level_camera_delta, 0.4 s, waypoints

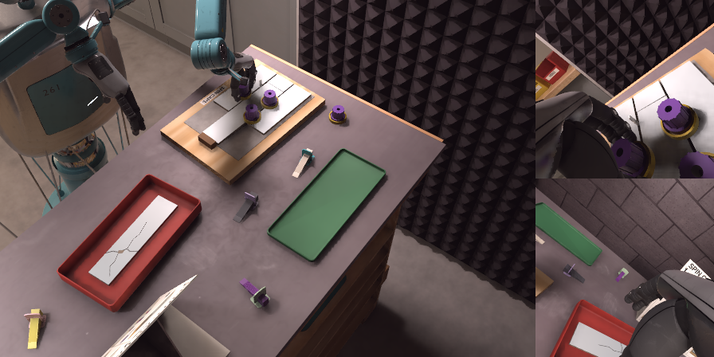R -332 881 871, 0 100 0, 69 0 -72, 96, tips 15 -12 123, 21 106 124, 4 106 125. L -98 1064 1127, 1 100 2, -44 2 -90, 39, tips 15 -14 124, 24 -67 125, 6 -68 125. Base. Camera 1130, -3 79 62, 100 3 0

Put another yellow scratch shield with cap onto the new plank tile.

R500500500 L500518500500500500485t501485498i499508498m500505498 B500500500
